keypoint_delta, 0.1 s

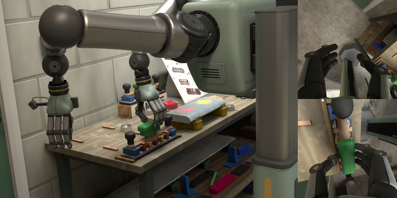R -20 487 1562, 14 98 -12, 78 -18 -60, 34, tips 0 -26 144, 23 26 146, 0 26 146, -23 26 146. L -283 428 1250, 1 100 2, 13 -2 99, 50, tips 0 34 145, 23 -33 147, 0 -34 147, -23 -33 147. Base. Camera 585, -2 25 97, 100 6 0

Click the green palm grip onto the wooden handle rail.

R501502501512497490489502508t500522492i500488497m500488497r500487497 L500500500501500505500500496t500500500i500499500m500500500r500500500 B500500500
